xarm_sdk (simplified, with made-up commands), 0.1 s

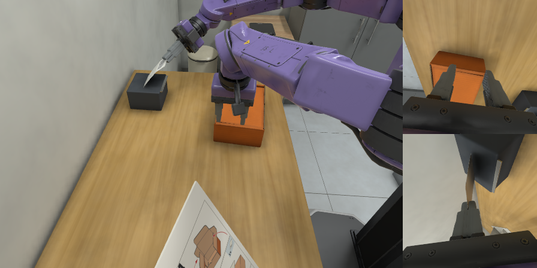R 747 -219 160, 56 69 -46, -60 -4 -80, 0. L 523 14 136, 0 -20 -98, 100 -1 0, 50. Base. Camera 514 540 566, 12 -72 -69, -99 -16 0
right.set_servo_cartesian([747.0, -219.3, 159.8, -119.8, 22.8, -52.0])
right.set_gripper_position(3)
left.set_servo_cartesian([522.6, 13.6, 135.7, -179.9, 11.8, 89.3])
left.set_gripper_position(449)
base.move(0.0, 0.0, 0.0)

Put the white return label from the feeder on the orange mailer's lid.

right.set_servo_cartesian([706.2, -213.6, 180.1, -123.4, 25.1, -53.9])
right.set_gripper_position(1)
left.set_servo_cartesian([522.8, 13.5, 135.5, -179.9, 11.8, 89.3])
